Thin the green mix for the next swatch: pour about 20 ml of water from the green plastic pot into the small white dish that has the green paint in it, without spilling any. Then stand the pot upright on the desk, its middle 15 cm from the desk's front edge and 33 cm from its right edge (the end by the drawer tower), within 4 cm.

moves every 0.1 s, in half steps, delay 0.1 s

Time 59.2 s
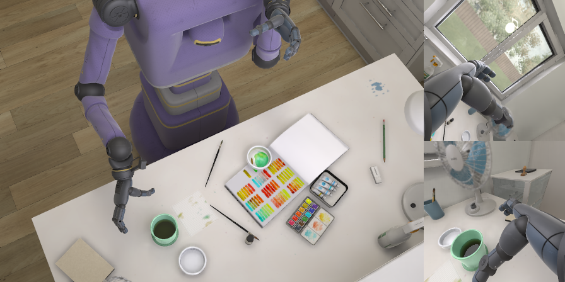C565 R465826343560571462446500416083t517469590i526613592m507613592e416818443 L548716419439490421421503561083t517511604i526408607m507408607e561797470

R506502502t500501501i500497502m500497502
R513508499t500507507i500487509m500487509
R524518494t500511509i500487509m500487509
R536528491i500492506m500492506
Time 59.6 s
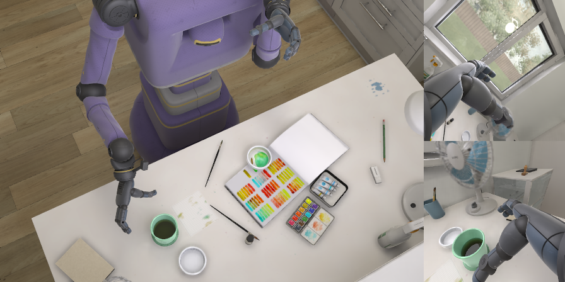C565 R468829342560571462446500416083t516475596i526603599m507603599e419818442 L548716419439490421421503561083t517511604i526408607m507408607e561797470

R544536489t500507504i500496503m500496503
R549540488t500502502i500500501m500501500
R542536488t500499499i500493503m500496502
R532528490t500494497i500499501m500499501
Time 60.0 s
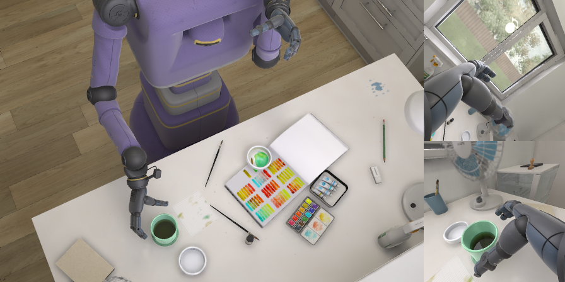C565 R477837339560571462446500416083t517481600i526600602m507600602e428820441 L548716419439490421421503561083t517511604i526408607m507408607e561797470

R525524490t500501500
R523522490t500508504i500494502m500497501
R517516492t500502501i500500499m500500499
R512510495t500503501i500497501m500499500
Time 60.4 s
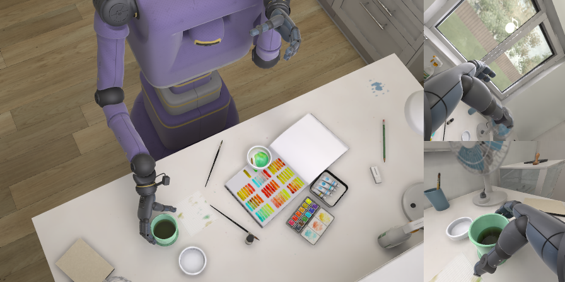C565 R482843337560571462447500416083t517483601i526596604m507596604e433820440 L548716419439490421421503561083t517511604i526408607m507408607e561797470

R507502498t500499499i500503499m500503499
hold
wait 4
R498498501
hold
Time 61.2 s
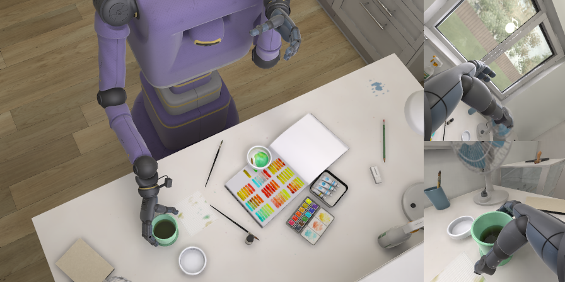C565 R483844336560571462446500416083t517482600i526599603m507599603e434820439 L548716419439490421421503561083t517511604i526408607m507408607e561797470

hold
hold
Rt500510505i500488504m500488504
hold
Rt500509504i500489503m500489503
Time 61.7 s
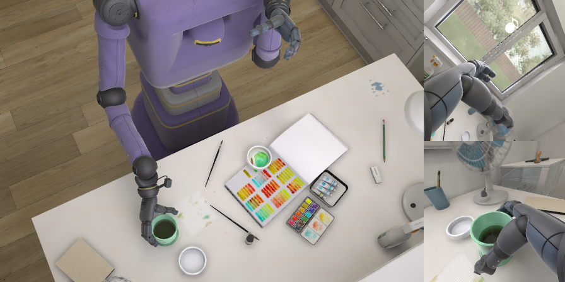C565 R483844336560571462446500416083t516486603i526593605m507593605e434820439 L548716419439490421421503561083t517511604i526408607m507408607e561797470

Rt500501500i500497501m500493501
Rt501497499
Rm500494500
hold
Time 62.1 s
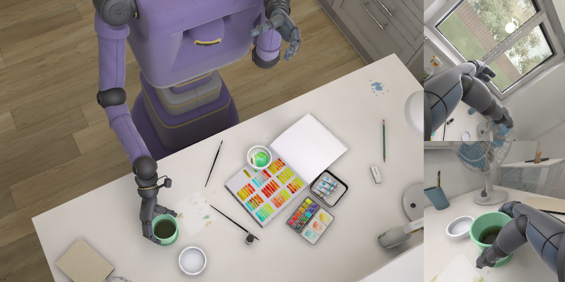C565 R483844336560571462446500416083t516488604i526587606m507587606e434820439 L548716419439490421421503561083t517511604i526408607m507408607e561797470

Rm500495500
Rm500495500
Rt500506502i500496500m500498500
Rt500517504i500489500m500494500
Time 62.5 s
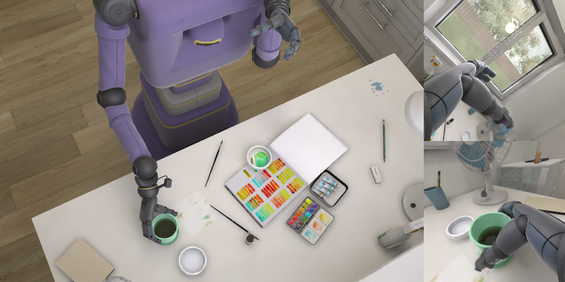C565 R483844336560571462446500416083t517486603i526586607m507586607e434820439 L548716419439490421421503561083t517511604i526408607m507408607e561797470

Rt500527505i500482500m500490501
R499492502t501528504i500479500m500488501
R499484504t501529504i500474498m500483500
R499466502t502527503i500473497
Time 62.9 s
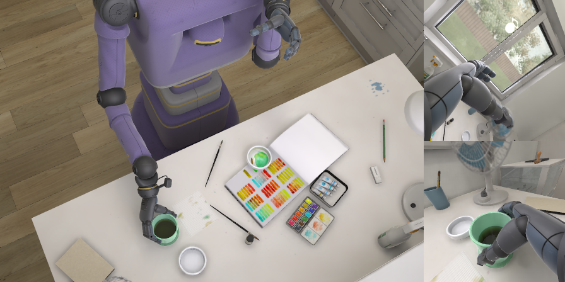C565 R483843336560571462446500416076t516494605i526585607m507585607e434820439 L548716419439490421421503561083t517511604i526408607m507408607e561797470

R499448502i500475498e491492485
R501430504e490488483
R502420507e495488480
R512420516498498501500e500490484
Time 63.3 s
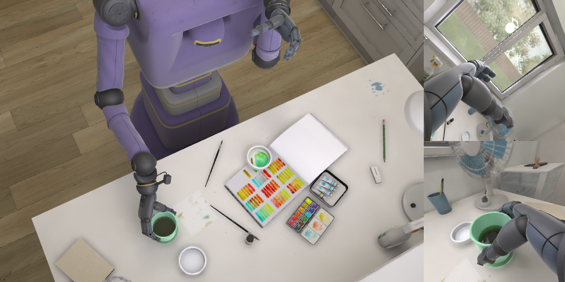C565 R483832337560571462446500416076t516494605i526585607m507585607e432818436 L548716419439490421421503561083t517511604i526408607m507408607e561797470

R529432532499494502500
R547452549499490504500
R562476564499488504500
R569494570501488504500
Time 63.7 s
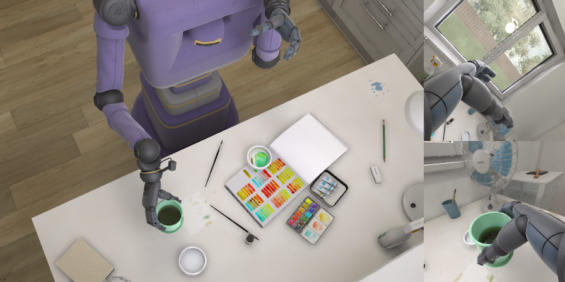C565 R490820344560572465451498413076t516494605i526585607m507585607e434819437 L548716419439490421421503561083t517511604i526408607m507408607e561797470

R570500572500488506500
R570498572498486506500e524512521
R570498574499486504500e522510518
R570500574501486504500t503526503i500474498e528510518
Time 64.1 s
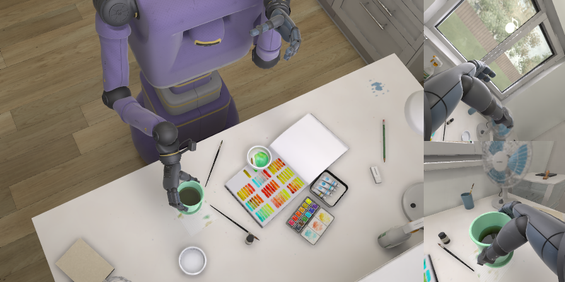C565 R505820360561574471460497409076t516494605i526585607m507585607e439822442 L548716419439490421421503561083t517511604i526408607m507408607e561797470

R570500572500486506500e529508514
R572498572500486506500e519500499
R572496572500488508500e513492483
R567500569498490514500e521488476
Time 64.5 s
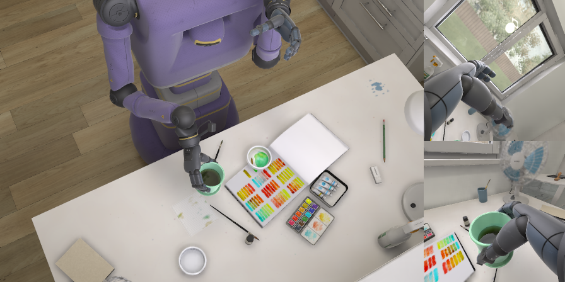C565 R520821376560577477469496405076t517494605i526585607m507585607e444823443 L548716419439490421421503561083t517511604i526408607m507408607e561797470

R564504564497492520500e532484473
R558504556498496524500e539478469
R548504548497498528500e544476466
R541506542497498528500e548478475
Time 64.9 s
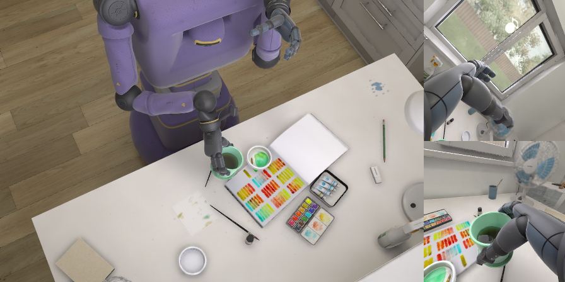C565 R533823389548585478475489404076t517494605i526585607m507585607e452819437 L548716419439490421421503561083t517511604i526408607m507408607e561797470

R537506539497500528500e554484489
R536504536495500528500e556486500
R533504533496500524500t501525503m500482500e551486503
R524502527497500518500
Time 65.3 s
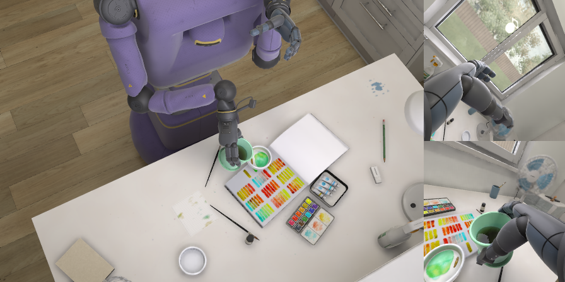C565 R541825396530592475478481404076t517494605i526585607m507585607e463815436 L548716419439490421421503561083t517511604i526408607m507408607e561797470

R516500519499500512500
R508498510500500506500
R503496505
hold
